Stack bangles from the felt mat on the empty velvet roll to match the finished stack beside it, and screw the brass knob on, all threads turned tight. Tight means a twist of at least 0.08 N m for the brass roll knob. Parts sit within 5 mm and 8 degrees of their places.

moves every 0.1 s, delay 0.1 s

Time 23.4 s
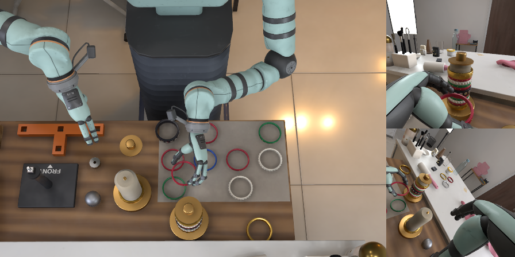C568 R437739353500600500535500406081t513490603i518589604m503590605e365698414 L487784338444567451440508580062t513498604i517427606m504420605e556780414

L463466504500508501500e474489482
L460471499500508501500e472486479
L458481491500508500500e471483478
L458491483500506500500e472480478
L464497481500504501500i500499499e476479481
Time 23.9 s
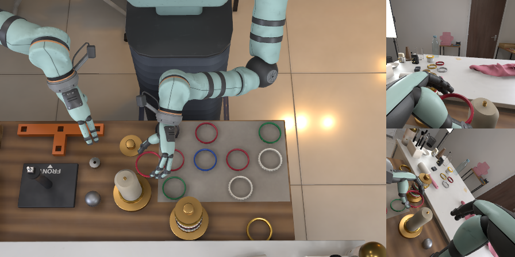C568 R437739353500600500535500406081t513490603i518589604m503590605e365698414 L464770336438567460453508588062t513498604i517426606m504420605e540772403

L474501484500503501500
L486501490i500499500
L496499497
L501498500499500500500
L502499501
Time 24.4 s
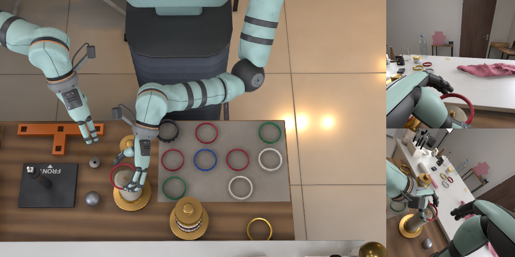C568 R436739353500600500535500406081t513490603i518589604m503590605e365698414 L454771330436567463456508589063t513498604i517425605m504420605e535767399

hold
hold
L501505501
L501512501
L502516501
